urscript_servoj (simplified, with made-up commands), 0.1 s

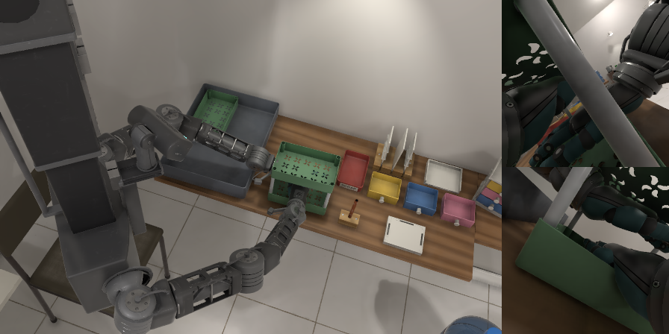R joints 79 -1 -118 41 37 9 64, 718 133 -22, 31 40 -86, 55 67 50, 29, tips 55 104 75, 27 143 97, 4 152 103, -17 145 97. L joints 73 36 -94 72 69 7 12, 739 92 50, 51 -43 -74, -58 46 -67, 27, tips 55 -104 74, 26 -141 101, 4 -150 105, -17 -142 101. Torso joints 209. Base. Camera 61 -747 1500, 28 55 -79, 92 -38 6
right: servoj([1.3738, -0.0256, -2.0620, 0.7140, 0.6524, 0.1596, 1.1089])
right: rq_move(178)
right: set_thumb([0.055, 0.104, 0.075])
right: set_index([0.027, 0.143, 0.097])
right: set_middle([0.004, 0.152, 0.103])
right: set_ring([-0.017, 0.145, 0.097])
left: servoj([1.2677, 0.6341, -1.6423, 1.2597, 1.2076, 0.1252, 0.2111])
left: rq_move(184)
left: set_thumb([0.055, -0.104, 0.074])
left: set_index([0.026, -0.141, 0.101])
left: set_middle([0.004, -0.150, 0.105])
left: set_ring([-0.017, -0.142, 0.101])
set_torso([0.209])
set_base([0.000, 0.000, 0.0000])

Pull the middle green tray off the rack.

right: servoj([1.3273, -0.0548, -2.0884, 0.6548, 0.6512, 0.1887, 1.1208])
right: rq_move(216)
right: set_index([0.027, 0.128, 0.111])
right: set_middle([0.004, 0.151, 0.105])
right: set_ring([-0.017, 0.133, 0.108])
left: servoj([1.3242, 0.6511, -1.6355, 1.2977, 1.2081, 0.0838, 0.2164])
left: rq_move(161)
left: set_thumb([0.055, -0.104, 0.075])
left: set_index([0.027, -0.143, 0.097])
left: set_middle([0.005, -0.168, 0.078])
left: set_ring([-0.017, -0.145, 0.097])
set_base([0.000, 0.000, -0.0002])
